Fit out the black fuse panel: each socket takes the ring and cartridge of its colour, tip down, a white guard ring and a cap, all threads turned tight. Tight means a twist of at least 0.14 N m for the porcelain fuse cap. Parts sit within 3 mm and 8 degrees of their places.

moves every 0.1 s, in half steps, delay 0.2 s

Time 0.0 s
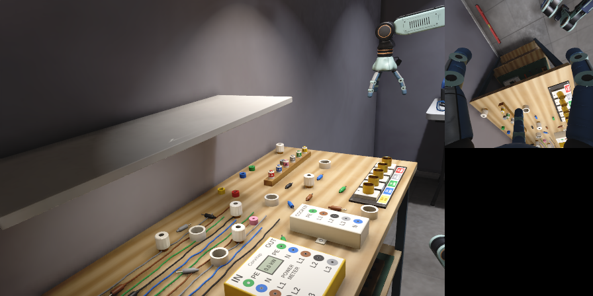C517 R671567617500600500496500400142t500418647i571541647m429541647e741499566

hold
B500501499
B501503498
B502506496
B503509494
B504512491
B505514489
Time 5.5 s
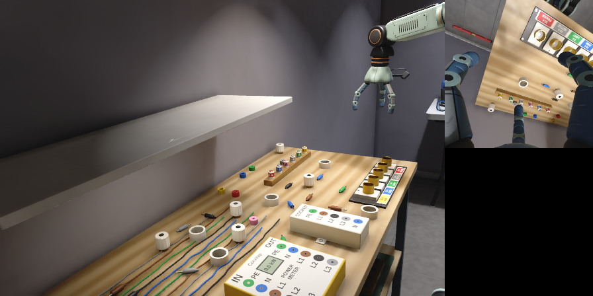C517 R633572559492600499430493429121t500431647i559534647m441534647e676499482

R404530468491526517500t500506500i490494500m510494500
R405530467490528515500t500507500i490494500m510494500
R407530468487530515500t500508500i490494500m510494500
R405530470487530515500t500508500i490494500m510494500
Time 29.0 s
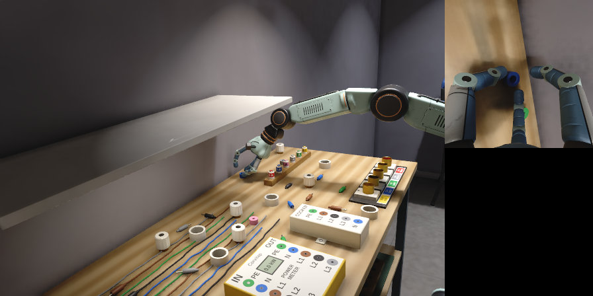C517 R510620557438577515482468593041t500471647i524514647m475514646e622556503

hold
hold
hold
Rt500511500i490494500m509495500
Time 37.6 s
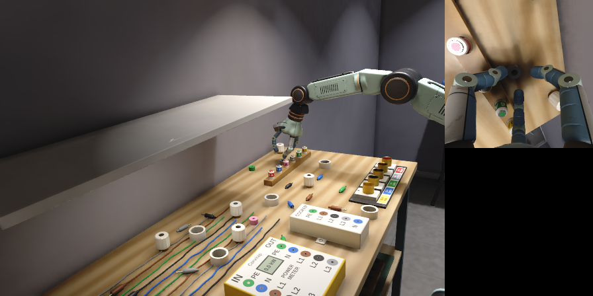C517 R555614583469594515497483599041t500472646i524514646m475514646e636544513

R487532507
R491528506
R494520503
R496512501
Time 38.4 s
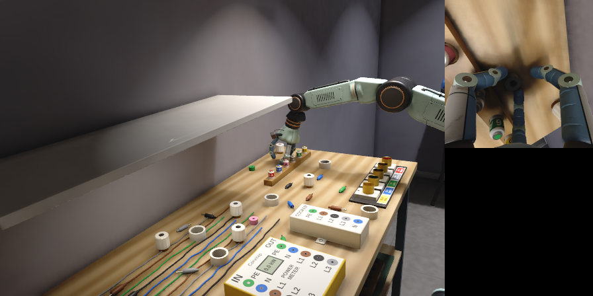C517 R552622584469594515496483599041t500472646i524514646m475514646e634551515

Rt500506500i495498500m505497500
Rt500503500i499499500m501499500
Rt500505499i493496498m507496498
Rt500505500i496498500m504498500
hold
Rt500499500i498499501m498501501
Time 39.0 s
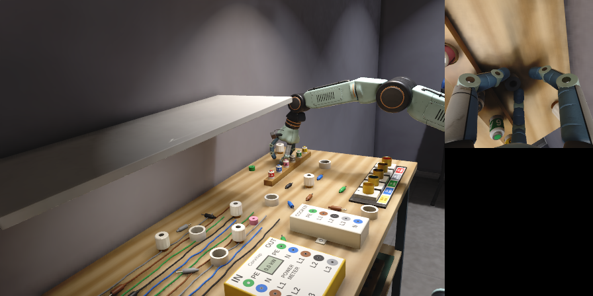C517 R552622584469594515496483599031t500477646i520512646m479512646e633551515

Ri497498501
Rt500501500i498499500m501499500
Rt500507498i495497497m508495497
Rt500512496i489494494m514492494
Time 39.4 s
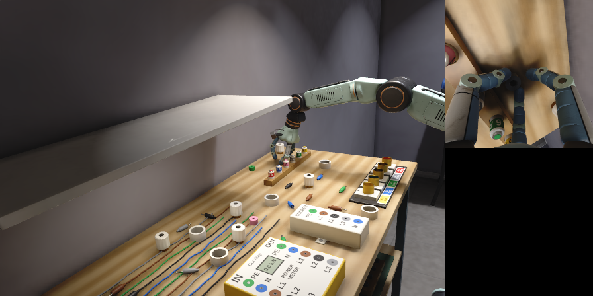C517 R552622584469594515496483599029t500477646i517510647m479513647e634551515

R500496500t500514494i487492492m517490491
R504472499501496499500t500512495m514488492
R510448496500494497500t500512495m512485493
R527440485499486496500i495497498m511485493
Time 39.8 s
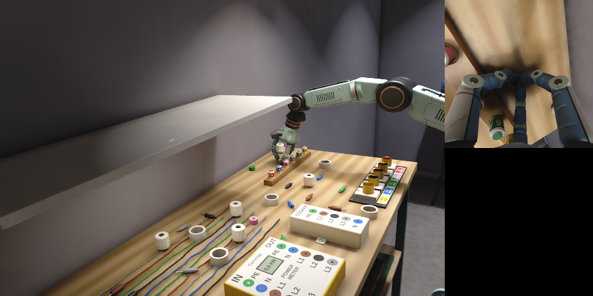C517 R552621584469594515496483598015t500481646i507504641m485514645e634550515

R545446475496478493500i495498498m510484493
R562454464494470491500
R570468457493466490500
R575478448492466491500
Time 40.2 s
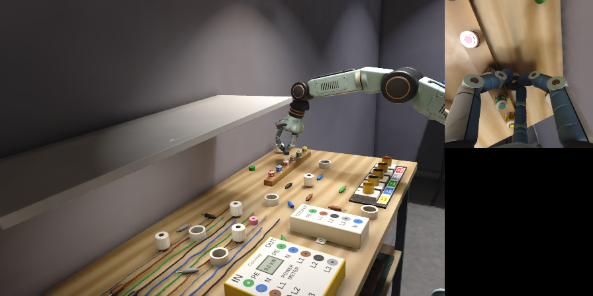C517 R559609580471595510483485597015t500481646i506504641m485513646e640537512

R578486443493466493500
R581492440492466494500m510484492
R581496440492468494500
R581498440494468497500
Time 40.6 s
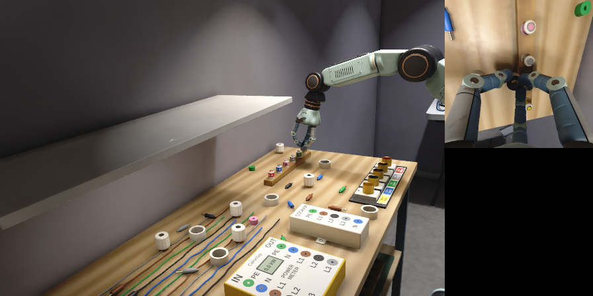C517 R573605569475597500461490591015t500481646i506504641m484513646e647525507

R582498441494468500500m510483492
R584498443494468503500
R584498443496468504500
R584496443499470504500
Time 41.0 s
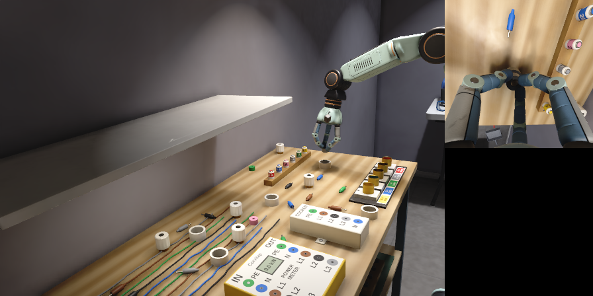C517 R594604554477597489438494578015t500481646i505504641m483511646e660510496

R584496443499470504500
R585496444499472507500
R584498445500474508500
R581502445503476509500
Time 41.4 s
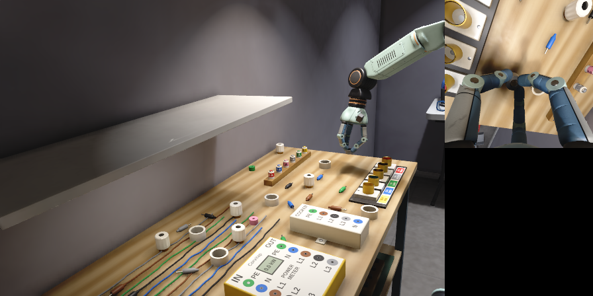C517 R612603542475595483422491562015t500480646i505504641m482511646e671502486

R575510448504480507500
R555522462503486506500
R533530476503492503500
R513520490500496500500i498499498m511483492
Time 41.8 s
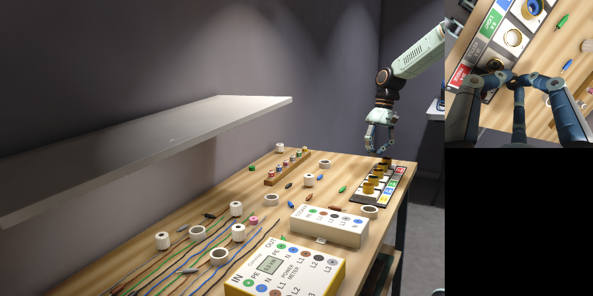C517 R627603531472594481415484550015t500480646i505504641m482511646e678497477

R504506499
hold
R500500500t500514494i499499499m512485492
hold
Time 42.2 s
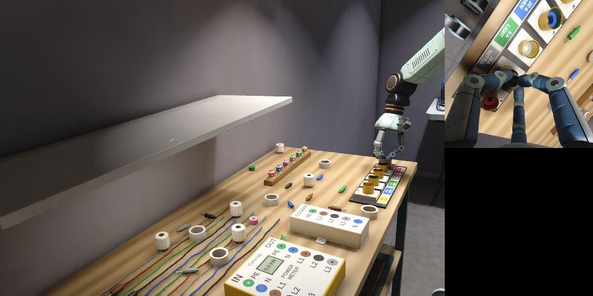C517 R631607528471594481413482546014t500480646i503503639m482511646e679497476

R500504500
R501510501500500497500
R503512500
R503512500
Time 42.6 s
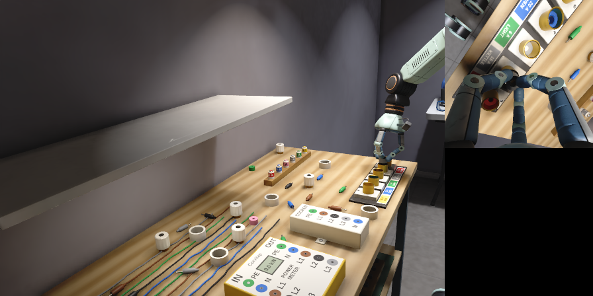C517 R632608528472594481413483546014t500481646i503502639m482511646e678497476

R500512500
R500510500
R500506500
hold
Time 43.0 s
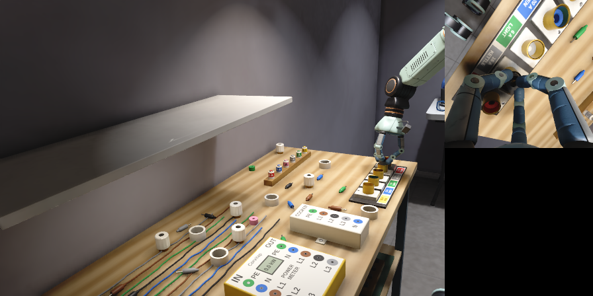C517 R632611528472594481413484546013t500481646i503502639m482511646e678497478

hold
Rt500509496m509491495
Rt500502499m502497499
Rt500498500i501501500m499501500
Rt500497500i503502501m496501500
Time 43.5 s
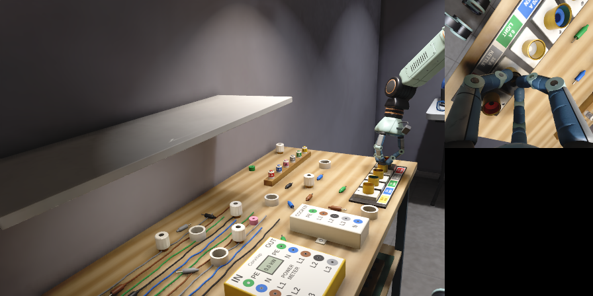C517 R632611528472594481413484546013t500481646i503502639m482512646e678497478

Rt500494500i509505502m493503500
Rt500492499i515508505m490504500
Rt500494500i515508506m490504501
Rt500498500i512507505m494501501
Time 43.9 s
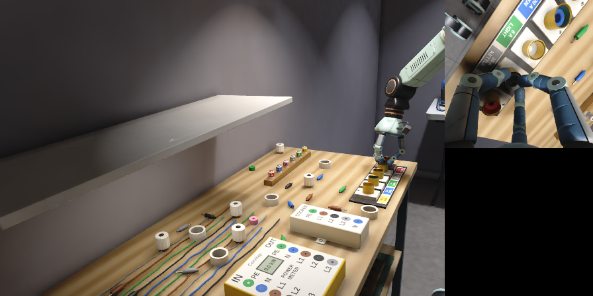C517 R632611528472594481413484546023t500475647i508505640m480513645e678497478

R494494503i508504503m501499500
R476476510501504501500i505503501
R452466519503508500500
R423476531503512500500
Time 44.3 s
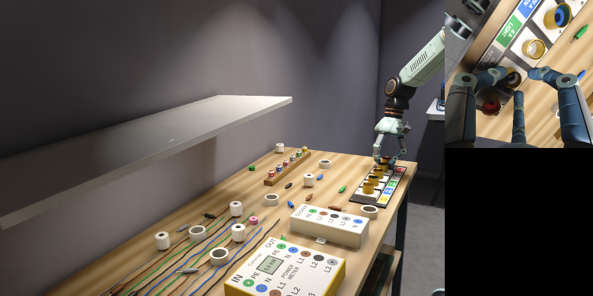C517 R631610529472594481413484546041t500471647i522513646m473515646e678497477

R405490538503516503500
R396500540504520504500
R398502539504524504500
R396502540504526507500
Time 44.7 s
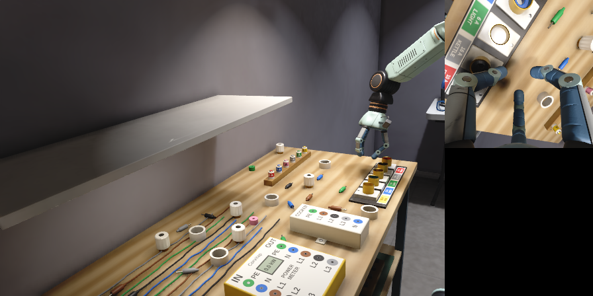C517 R616605535471595485417483553041t500471647i524514646m475515646e674499481

R398504542503526509500
R399504540501526510500
R396504540503528511500
R396504540503528514500
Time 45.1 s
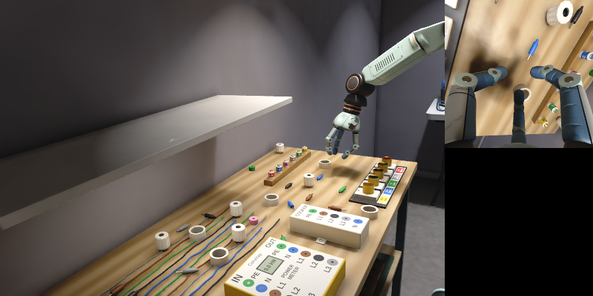C517 R591606545465594494430478568041t500471647i524514646m475515646e662507491

R396504540501528516500
R398504542501530516500
R398504542500530517500
R398504542498530518500
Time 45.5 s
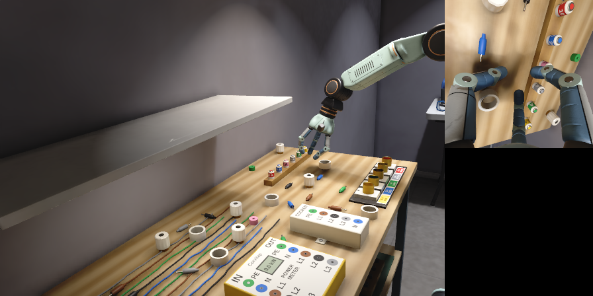C517 R568607554457590503448472581041t500471647i524514646m475515646e651516497

R398504542498530521500
R399508543498528521500
R402512543498526521500
R412518536498522518500
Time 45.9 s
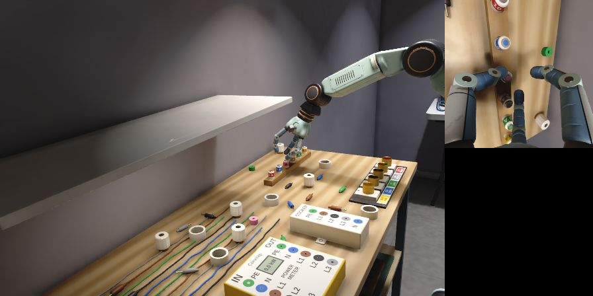C517 R549608562449585511468469590041t500471647i524514646m475515646e643524501

R425522526498516516500
R443528519498510513500
R459530515500506508500
R480518508
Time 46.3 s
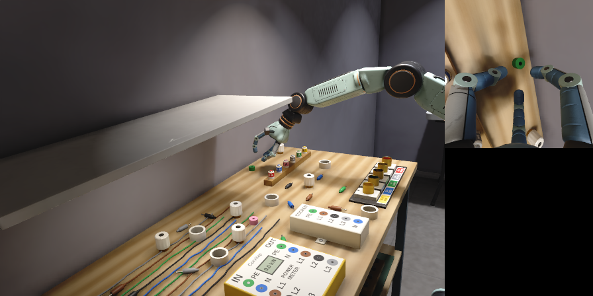C517 R529611570441579518487468594041t500471647i524514646m475515646e633540506

R494506503
hold
hold
R491512503500502500500
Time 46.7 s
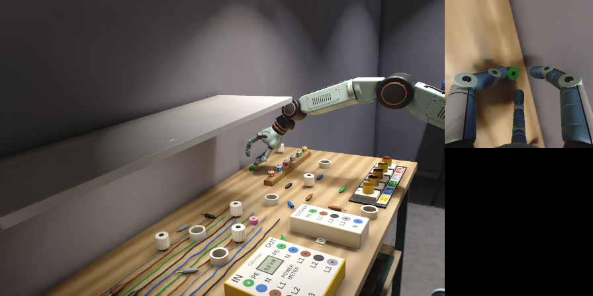C517 R524615572439576520490468594041t500471647i524514646m475515646e630546508

R486524506
R482528507
R482524507
R486516506
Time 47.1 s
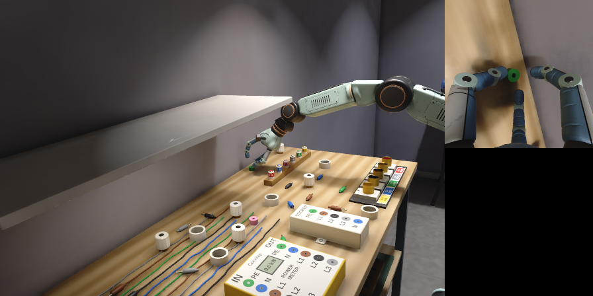C517 R522618572439577520491468594041t500471647i524514646m475515646e628552509

R491510503
hold
hold
hold
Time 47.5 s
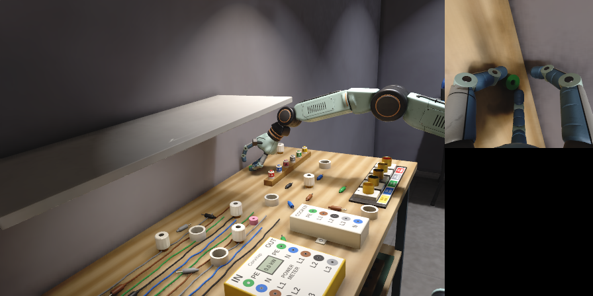C517 R519622573439577520491468594041t500471647i524514646m475515646e626556509

R500500500t500512500i491495500m510494500
hold
Rt500502500i496498500m504497500
Rt500503498i496497498m505496497
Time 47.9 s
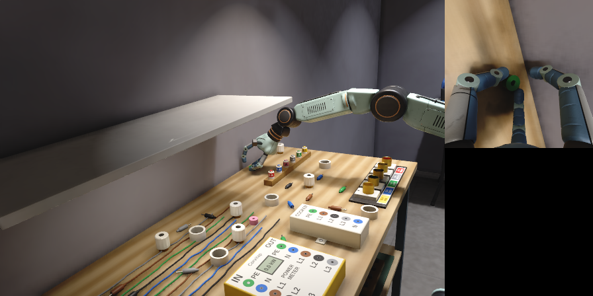C517 R519621573439576521491468594028t500479647i519511646m480512647e626556509

Rt500509495i491495495m511492494
Rt500514494i486492493m514491492
R504486499499498499500i489494494m513490493
R511458494500496497500t500512495i493496497m512487493
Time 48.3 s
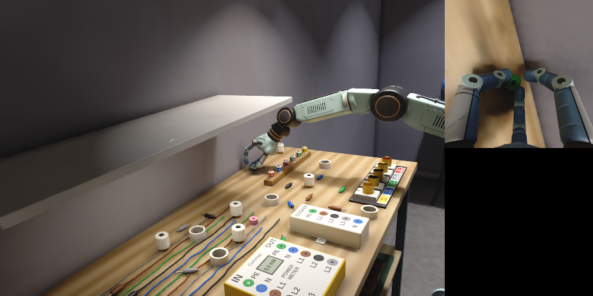C517 R519622573439576521491468594018t500481646i510506642m484513645e626556509

R531444486500488492500i498498499m510485493
R555450474500480486500m509484493
R574464464499474482500
R582476455499470482500
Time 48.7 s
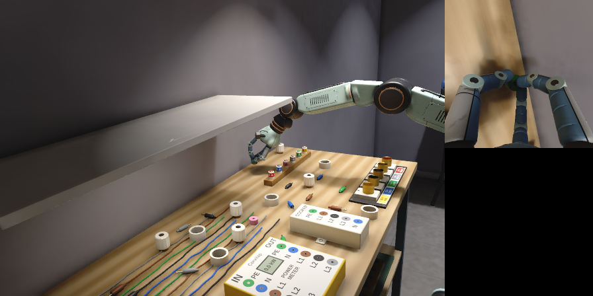C517 R526612570442580515481468593013t500481646i504502639m486514645e630546508

R588484450499468482500
R591488450497466483500m508484493
R591492450494466486500
R594494450494466489500
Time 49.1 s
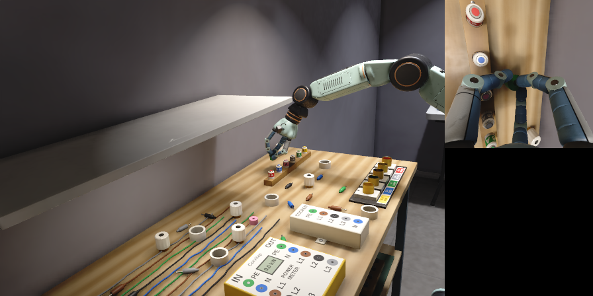C517 R545608559450587502457473586013t500481646i504502639m485513645e640529504

R592492451494466491500m508483493
R594492450494466494500
R594494450493466496500
R594494453494468497500
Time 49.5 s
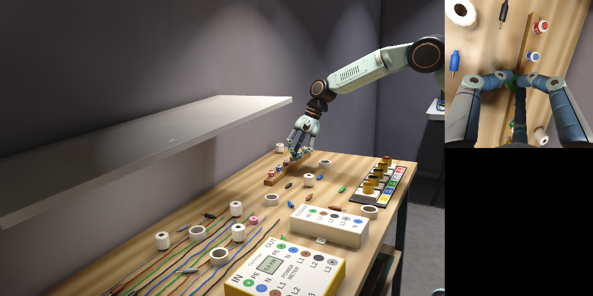C517 R562606549455589489438478575013t500481646i504502639m485512645e648520500

R592494451494470500500
R594494450491470503500
R595494451491472506500
R595494451493474507500t501513494m508483493
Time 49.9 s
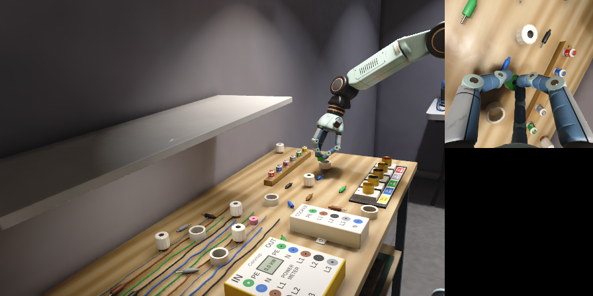C517 R582605538459588476422480560013t500480646i504502639m484512645e658511495

R592492451493478510500
R594494450491480511500
R595498451493482513500
R592502454494486514500
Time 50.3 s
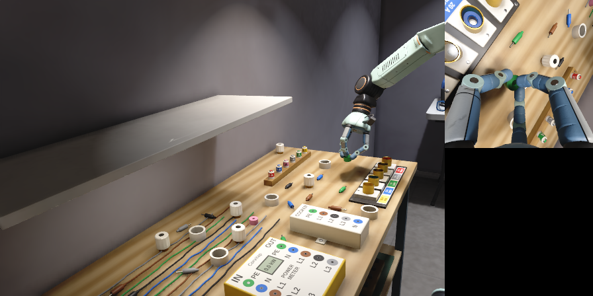C517 R605602525457583463414476545014t500480646i504502639m482511646e670502487

R578512460496492513500
R553526471497494508500
R528526483499496504500
R511514494
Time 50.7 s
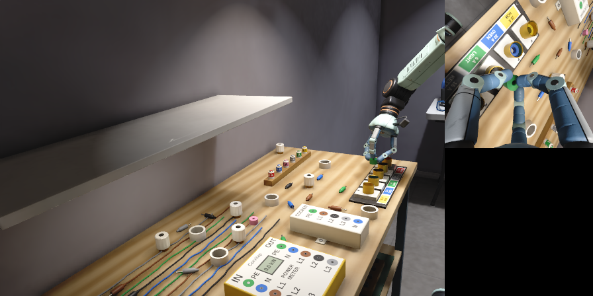C517 R620604517452577459414469540014t500481646i504502639m482511646e676499482

hold
hold
hold
R500504500501500501500
R500508500504500504500
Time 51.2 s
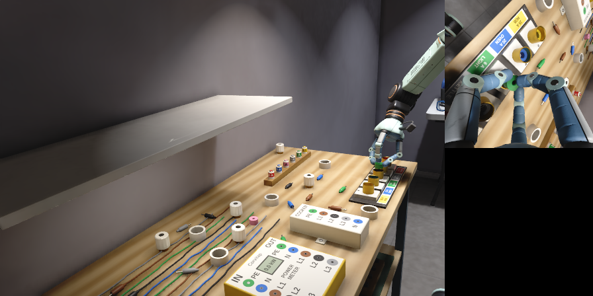C517 R623606516452577458414468539014t500481646i504502639m482511646e676499482

R500510500506500509500
R501510501506500509500
R501512501504500504500
R500512500
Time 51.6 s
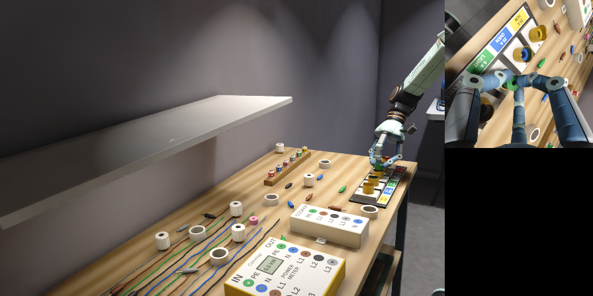C517 R623608516449576460415463538014t500481646i504502639m482511646e676499483

R500508500
hold
hold
R500500500
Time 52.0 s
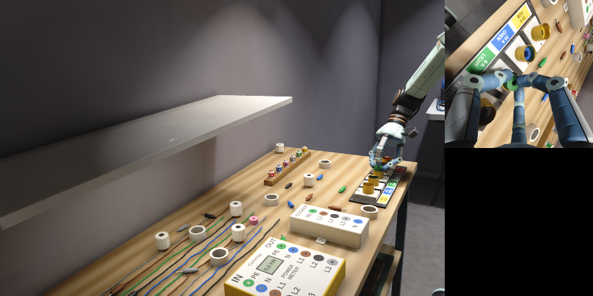C517 R623610516448576461416462538014t500481646i504502639m482511646e676499483

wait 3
Rt501510496m511487493
Rt500504498m504494497
Rt500499500i501500500m499500500
Rt500497500i503501500m498501500
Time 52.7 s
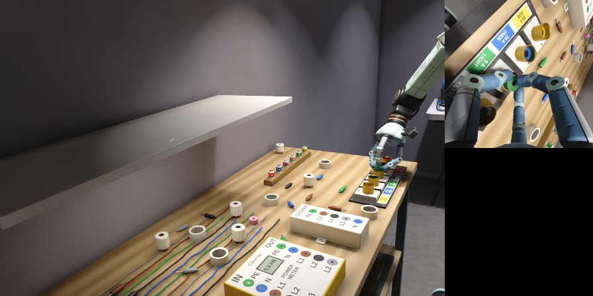C517 R623610516448576461416462538014t500481646i504502639m481511646e676499483

Rt500495500i504503501m497502500
Rt500491501i512508504m494503500
Ri514509506m495502500
Ri514508506m498501500
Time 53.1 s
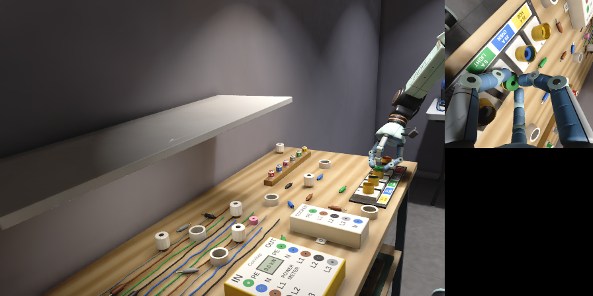C517 R623610516448576461416462538025t500475646i509505640m477514647e676499483

R499498501t500499500i509505504
R491484514500498497500i506503502
R481468532501496493500i503502501
R467470558503494489500
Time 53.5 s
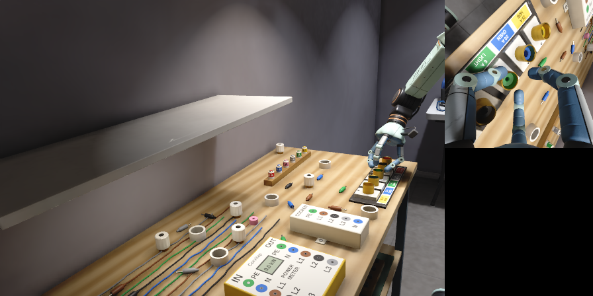C517 R623609516448576461416462538039t500472646i522512646m475515647e676499483

R456480580507494484500i501501500
R448492590509494480500
R447496592511496480500
R446498593513498482500
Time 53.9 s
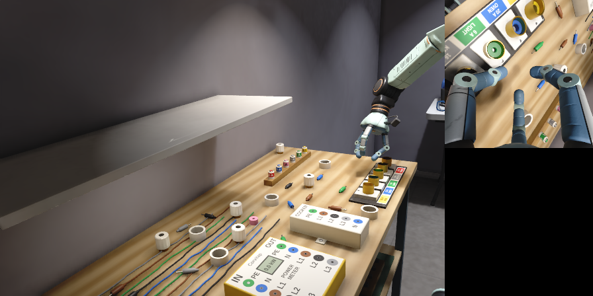C517 R614604533460583462410471532041t500472646i524514647m475515647e671504491

R447498592516502482500
R448498593519504482500
R448498590520506483500
R448498590521510485500
